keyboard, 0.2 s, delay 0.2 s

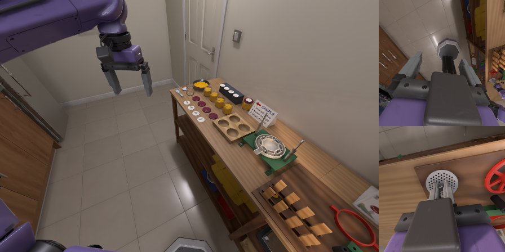R 574 677 -188, 0 100 -1, -45 1 89, 13. L -178 226 385, 0 100 0, 99 0 -11, 94. Base. Camera 708, 0 71 70, 100 0 0

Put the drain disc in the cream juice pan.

R> d4 r48 w18 q9 x13
